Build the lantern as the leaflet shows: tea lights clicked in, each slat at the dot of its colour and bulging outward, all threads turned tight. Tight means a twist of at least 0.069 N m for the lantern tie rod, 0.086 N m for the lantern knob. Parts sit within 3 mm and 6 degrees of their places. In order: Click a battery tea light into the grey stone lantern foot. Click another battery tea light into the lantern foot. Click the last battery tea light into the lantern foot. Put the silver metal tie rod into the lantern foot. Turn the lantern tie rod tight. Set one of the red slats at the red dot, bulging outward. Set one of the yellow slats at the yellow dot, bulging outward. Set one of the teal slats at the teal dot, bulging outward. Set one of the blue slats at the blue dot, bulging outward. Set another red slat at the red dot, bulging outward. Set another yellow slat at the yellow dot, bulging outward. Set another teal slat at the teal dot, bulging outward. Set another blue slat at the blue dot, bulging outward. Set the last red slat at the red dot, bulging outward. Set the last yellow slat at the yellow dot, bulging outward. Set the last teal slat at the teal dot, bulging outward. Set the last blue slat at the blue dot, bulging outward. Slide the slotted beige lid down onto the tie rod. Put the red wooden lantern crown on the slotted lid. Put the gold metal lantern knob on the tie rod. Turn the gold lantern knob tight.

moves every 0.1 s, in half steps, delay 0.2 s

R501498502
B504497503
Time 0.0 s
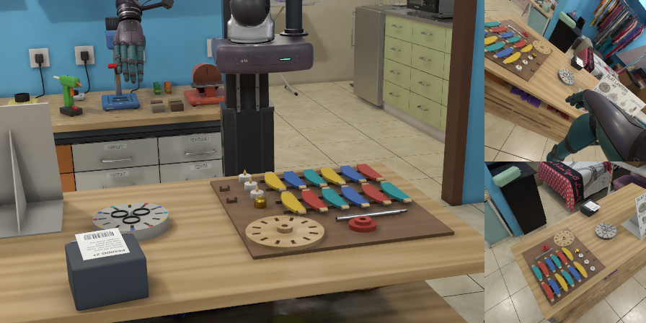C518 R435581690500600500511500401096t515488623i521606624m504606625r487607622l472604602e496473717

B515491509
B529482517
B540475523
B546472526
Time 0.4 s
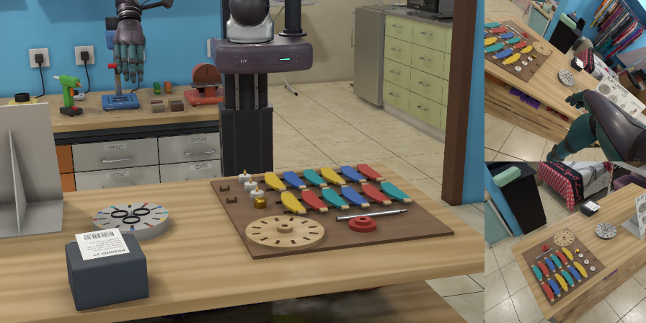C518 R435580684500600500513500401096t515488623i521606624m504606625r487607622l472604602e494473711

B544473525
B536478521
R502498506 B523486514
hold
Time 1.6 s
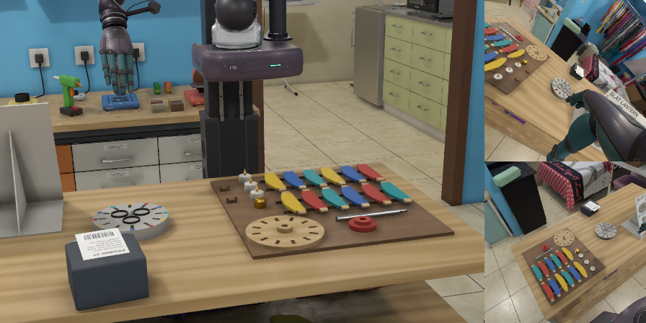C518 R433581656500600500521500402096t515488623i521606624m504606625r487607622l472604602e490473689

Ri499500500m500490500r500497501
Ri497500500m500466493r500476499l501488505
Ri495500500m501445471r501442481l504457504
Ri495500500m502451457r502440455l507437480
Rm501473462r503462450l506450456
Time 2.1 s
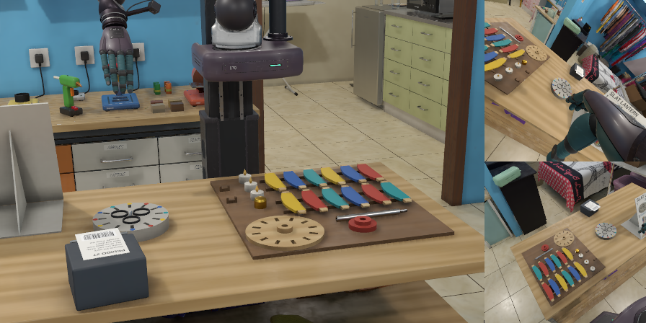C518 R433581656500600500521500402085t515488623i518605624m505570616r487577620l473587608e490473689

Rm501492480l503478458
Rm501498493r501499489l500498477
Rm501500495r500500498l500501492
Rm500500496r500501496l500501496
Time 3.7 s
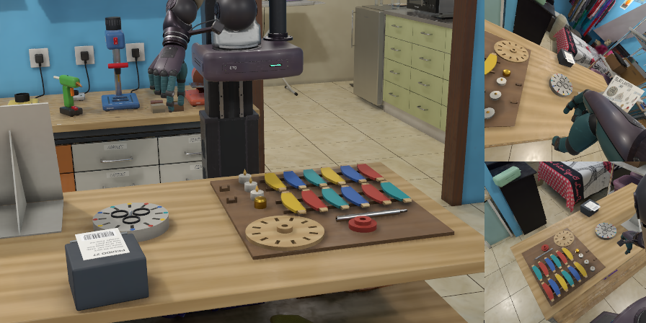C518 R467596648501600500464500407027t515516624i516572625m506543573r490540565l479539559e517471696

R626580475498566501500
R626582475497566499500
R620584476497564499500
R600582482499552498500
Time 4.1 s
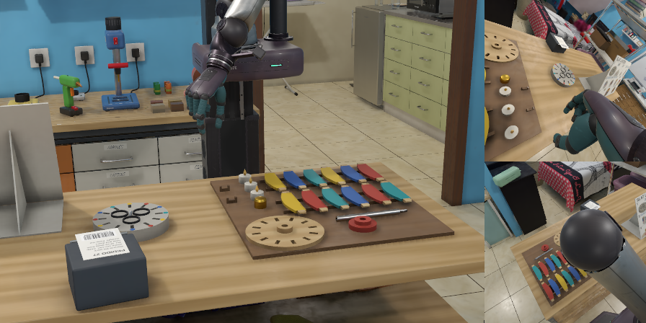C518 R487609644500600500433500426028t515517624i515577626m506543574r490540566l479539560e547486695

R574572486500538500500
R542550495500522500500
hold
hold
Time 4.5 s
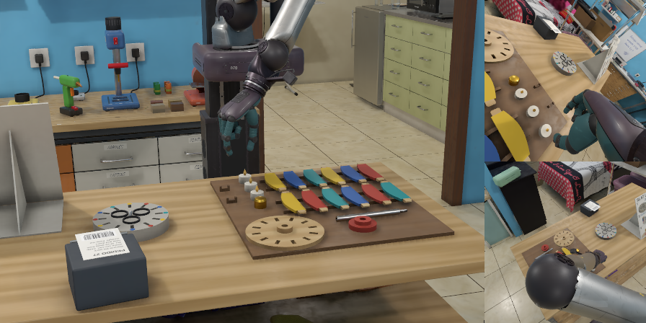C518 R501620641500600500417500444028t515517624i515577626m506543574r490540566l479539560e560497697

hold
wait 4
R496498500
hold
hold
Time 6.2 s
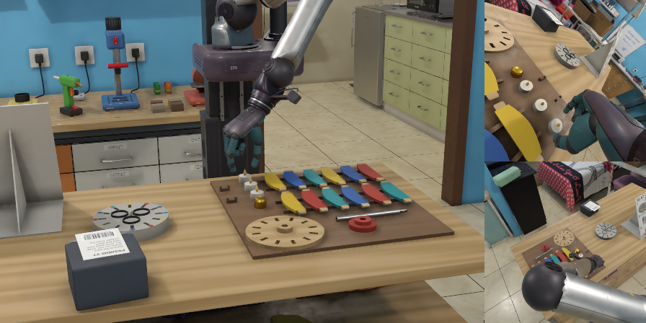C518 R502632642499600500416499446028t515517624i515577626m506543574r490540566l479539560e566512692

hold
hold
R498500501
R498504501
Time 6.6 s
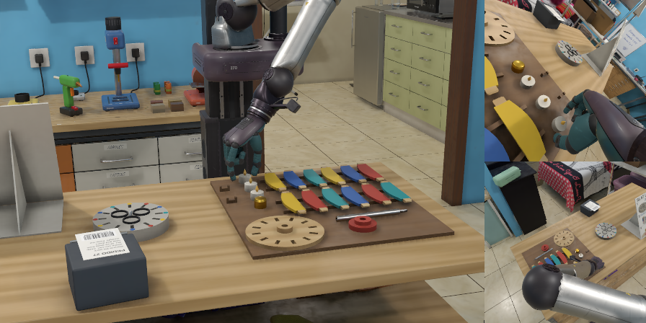C518 R502634642499600500416499446028t515517624i515577626m506543574r490540566l479539560e566513692

R498508501
R498510501
R498510501
R498510501
R498512501
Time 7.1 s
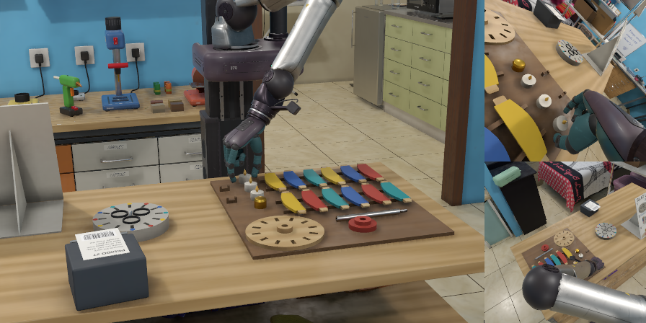C518 R502636642499600500416499446028t515517624i515577626m506543574r490540566l479539560e567515691

R497512502
R498500501
hold
hold
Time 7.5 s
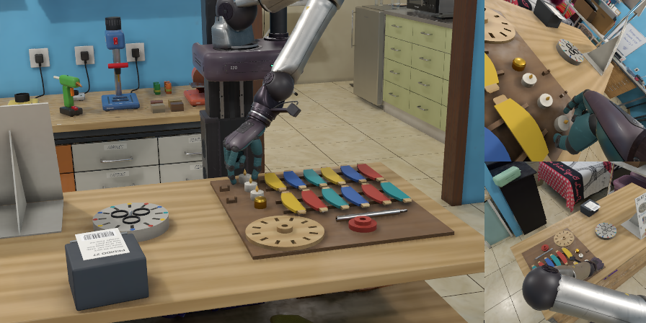C518 R502637642499600499416499446028t515517624i515576625m506543574r490540566l479539560e567516691

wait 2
Ri500501500
R498498504
R498496504
R499492503
R498492501
hold
R498496501
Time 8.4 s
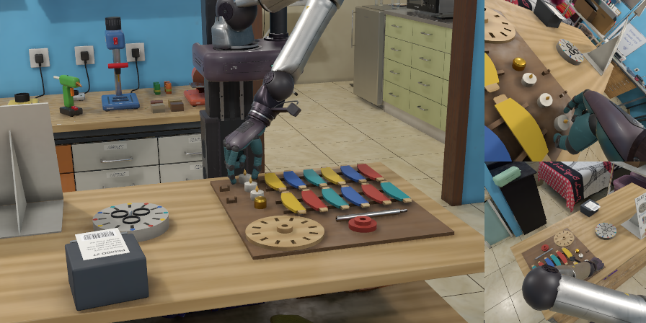C518 R502636642499600500416499446029t515517624i515577625m506543574r490540566l479539560e567515691

hold
R498498501
hold
Rt500505500i500495500
hold
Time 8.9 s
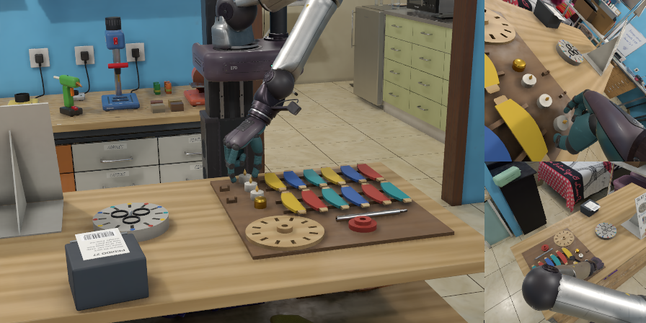C518 R502636642499600500416499446029t515517624i515577625m506543574r490540566l479539560e567514691

Ri500495500
Rt500504500i500495500
Ri500495500
Rt500503500i500495500
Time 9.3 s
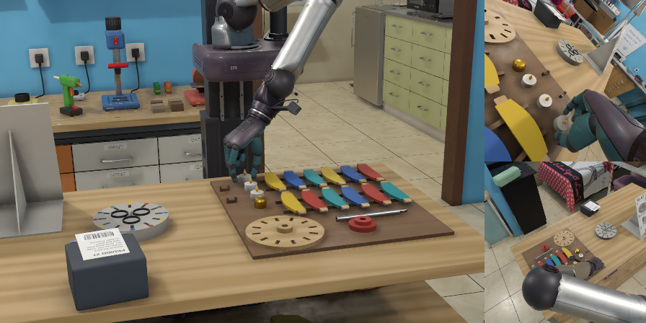C518 R502636642499600500416499446021t515522624i515572626m506543574r490540566l479539560e567514691

Rt500504500i500494500
Ri500494500
Rt499500500i500498500
Rt500507499i501492498m500500499r500500499l500500499
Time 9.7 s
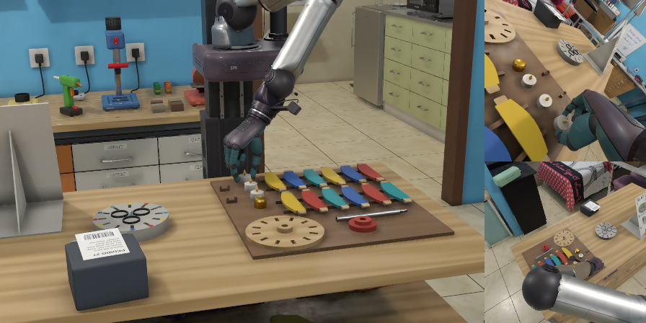C518 R502636642499600500416499446016t515525624i515567626m506543574r490540566l479539560e567514691

Rt501514496i502486495m500500497r500500497l500500497
Rt502519495i503482494
R498494501m500500497r500500497l501500497
R498482501t501519494i502482494m500500497r500500497l501501497
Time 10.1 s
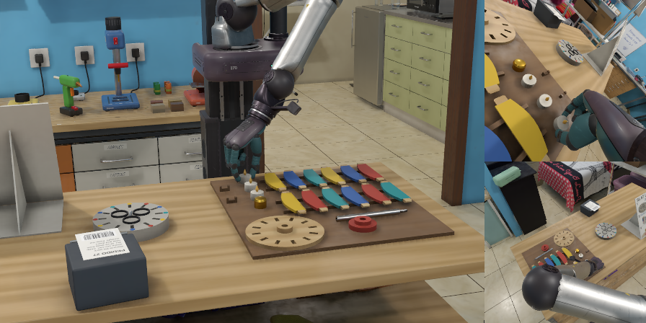C518 R502636642499600500416499446014t515526624i516565625m506543572r490540564l479539557e567514691

R490466495501498497500t502519495m500500497r500500497
R470450474501490497500m500500497r500500497l500500498
R445444450500482500500m500500497r500500497l500500498
R418450422500472500500
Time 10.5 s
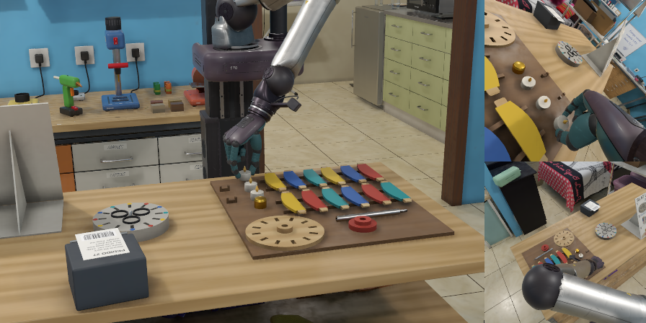C518 R502633641500600500416500446013t515526624i515565625m506543569r490540561l479540555e566512692

R400462402500466500500m500500497r500501498l500501498
R388472391500462500500
R385476388500460500500
R383478389497460499500m500501498r499501499l500501499
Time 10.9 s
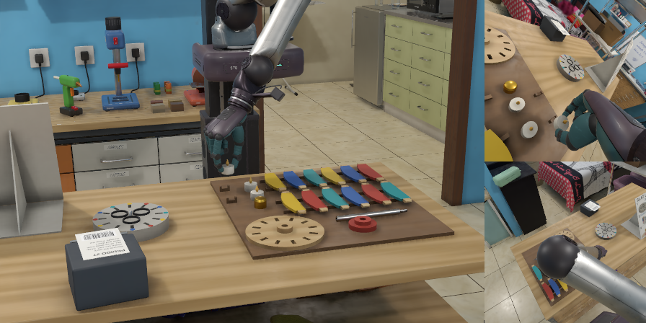C518 R488625626500600501427501432013t516526624i515565625m506544565r491541558l479540552e547502678

R382478388497460499500
R382480388497460499500
R385480388497460499500t501519495m500501499r500501499
R393482397497464499500
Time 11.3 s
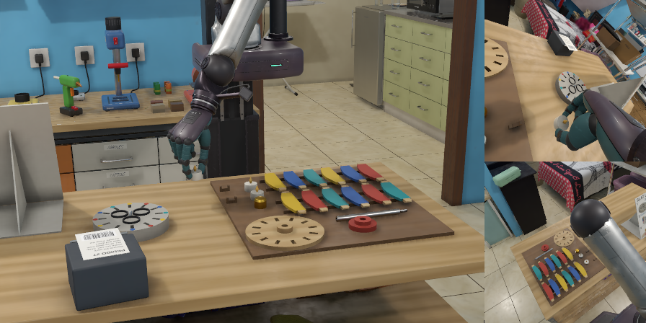C518 R472623611500600501442501419014t516526624i515565625m506544563r490541557l478541551e527498668

R402482405497466499500
R414490417497472499500
R425500427498476501500
R441504445497484499500e346544526
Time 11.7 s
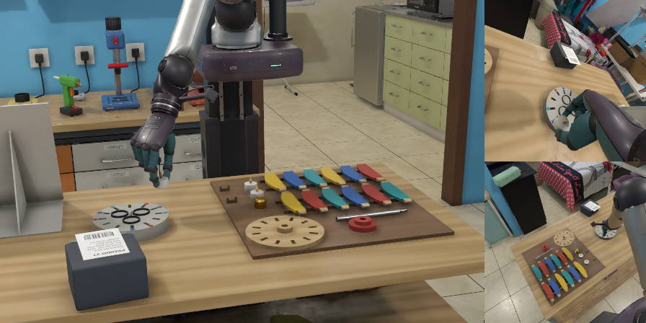C518 R454620592500600501461501408014t516526624i515565625m506545562r490542556l478541551e484497665

R464504466e401534520
R481500486497496499500e450520510
hold
hold
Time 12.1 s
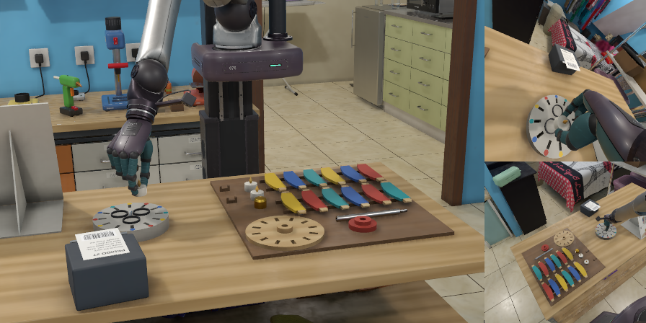C518 R447621585500600500468500405014t516526624i515565625m506545562r490542556l478541551e465502669

hold
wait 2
R505498504
hold
R505498504
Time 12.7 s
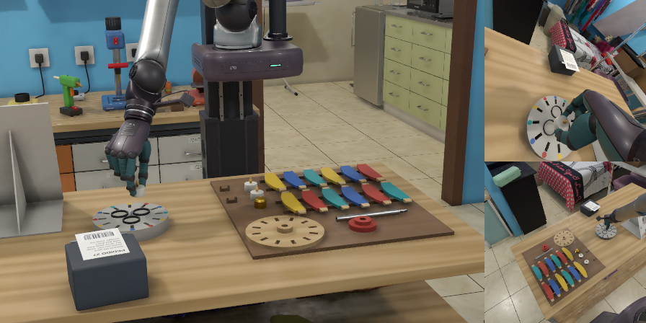C518 R447621585500600500468500405014t516526624i515565625m506545562r490542556l478541551e464503669

hold
hold
hold
R504516502
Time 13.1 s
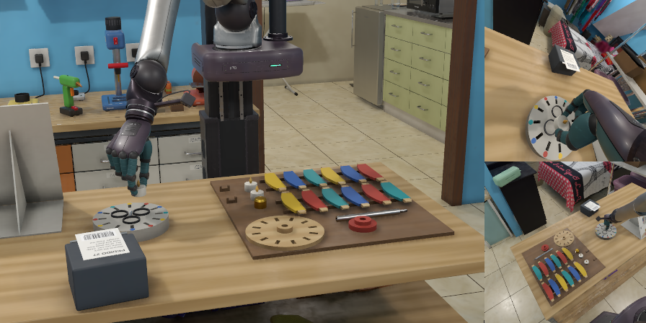C518 R447621585500600500468500405014t516526624i515565625m506545562r490542556l478541551e465502668

R507532503
R507544503
R504544502
R501534502
R501526502
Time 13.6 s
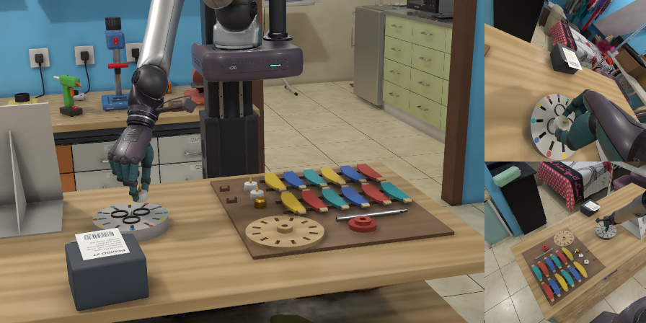C518 R448626585500600500468500405014t516526624i515565625m506545562r490542556l478541551e469506664

R501518502
R501516502
R501516502
R501518502
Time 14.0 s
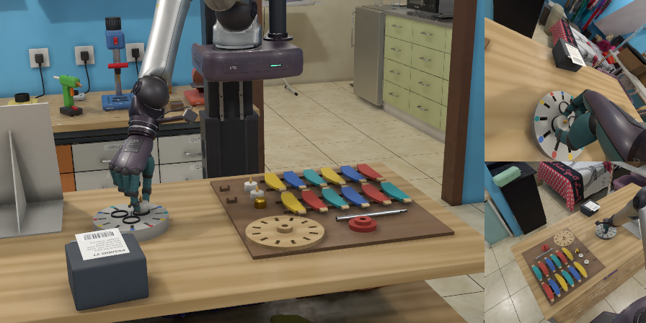C518 R448630585500600500468500405014t516526624i515565625m506545562r490542556l478541551e471508662

R502522503
R502526503
R502526503
hold
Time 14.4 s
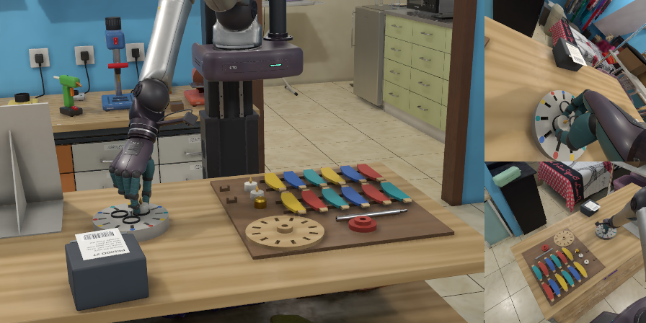C518 R448632585500600499468499405014t515526624i515565625m506545562r490542556l478541551e473510661

R502516503
R502508503
R502500503
R502496503
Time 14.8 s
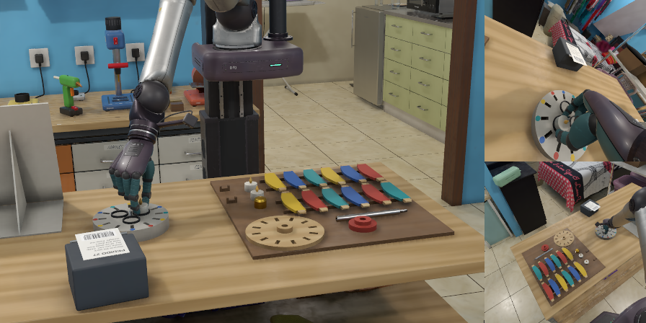C518 R448632585500600499468499405014t515525624i515564625m506545562r490542556l478541551e473510661

R502496503
R502496503
hold
hold
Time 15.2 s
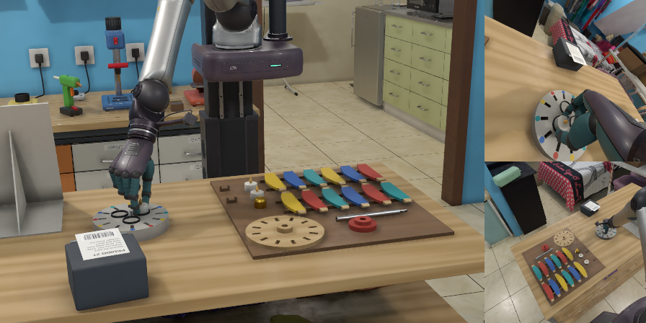C518 R448632585500600500468500405014t515525624i515564625m506545562r490542556l478541551e472509662

Rt501514496i502486496r500501499
Rt501505499i501495499r500501500
Rt500499500i500501500r500499500
Rt500497500i500503500r500499500
R502498503t500495500i500505500
Rt500490500i500511500m500499505r500499504l500500503
Rt500494500i500509500m500498507l500499503
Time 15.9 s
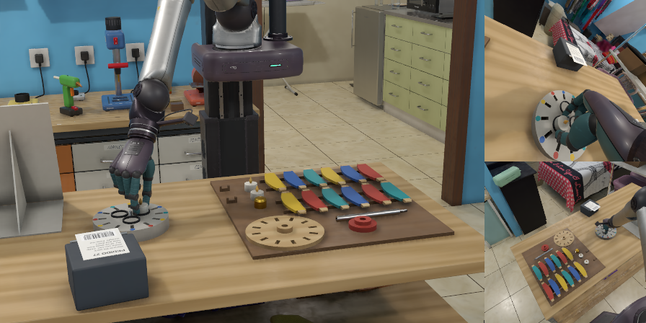C518 R448631585500600500468500405019t514522624i515568625m506545562r490542556l478541551e472509662

Rm500499508r500499507l501498506
Rt501500500i500506500m500500506l500499503
Rm500500505r500500504l500500503
Ri500501500l500500502
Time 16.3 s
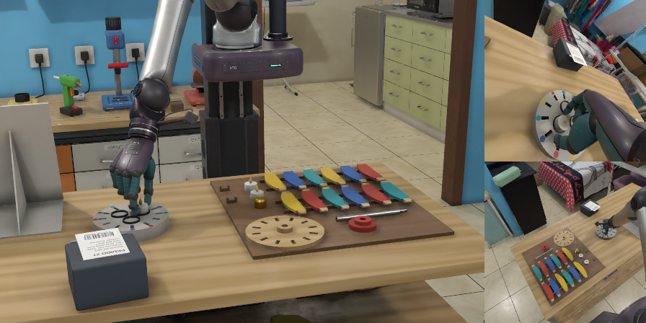C518 R448631585500600500468500405028t514516624i515576625m506544570r490540562l479540556e472509662

Ri500499500r500500502
hold
R501494502l500500501
R501488502
R502464503
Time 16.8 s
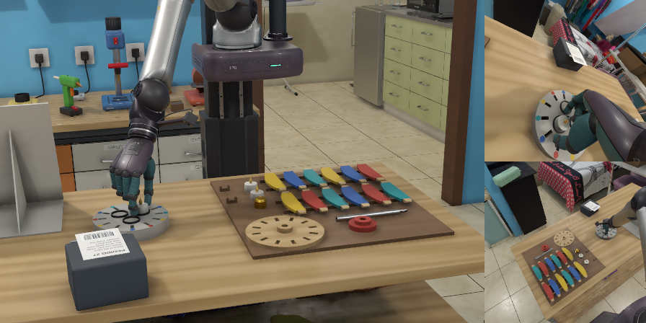C518 R448631585500600500468500405029t515516624i515577625m506543574r490540566l479540558e472509662

R509440506500502500500
R541422519500512500500
R576422535502524499500
R608444548502534499500
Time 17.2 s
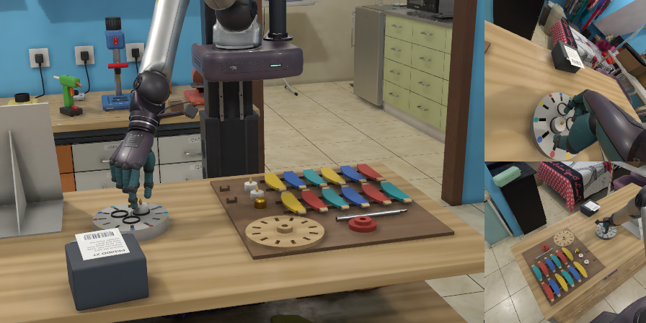C518 R448626585500600500468500405029t515516624i515577625m506543574r490540566l478540559e471506664

R621468554500538500500
R629488558500540500500
R636498561499542503500
R639504563499544503500
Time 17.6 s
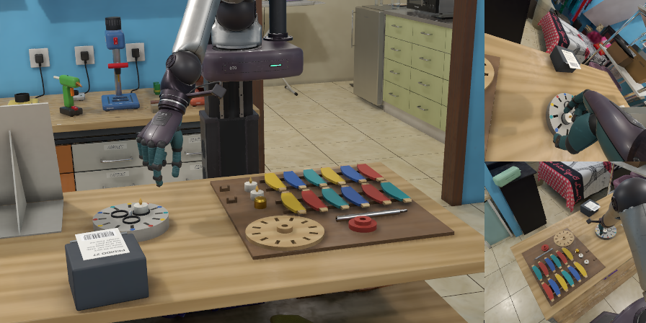C518 R467618593501600500450501414029t515516624i515577625m506543574r490540566l478540559e503495665

R643508566499544503500e681518551
R643510566500544500500e653516559
R643512566500542500500e630516564
R626520558500538500500
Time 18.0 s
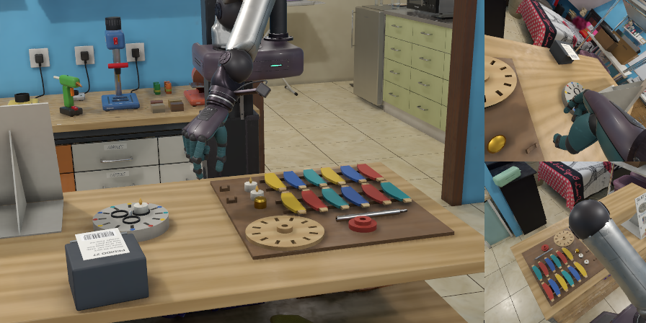C518 R486618602500600500433500426029t515516624i515577625m506543574r490540566l478540559e528497670

R601532547501528502500
R564530530501518502500
R532520517
hold
